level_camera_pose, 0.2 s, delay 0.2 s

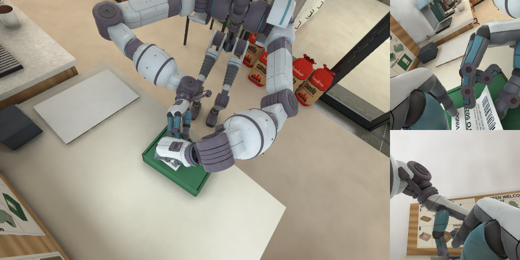R 49 618 313, 14 45 -88, -56 -70 -44, 12, tips 23 35 154, 23 79 155, 9 54 93. L 15 644 251, -2 100 1, 95 2 -32, 16, tips 21 -33 153, 23 -84 155, 9 -54 92. Base. Camera 740, 14 85 50, 99 -16 0
R512654328514545412444430456012t500500500i500500500m500500500 L504661313498600501595502468016t500500500i500500500m500500500 B500500500

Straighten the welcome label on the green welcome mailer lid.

R514654331514545412444430456010t497502499 L504663312498600501595502468024t499507502i500501500
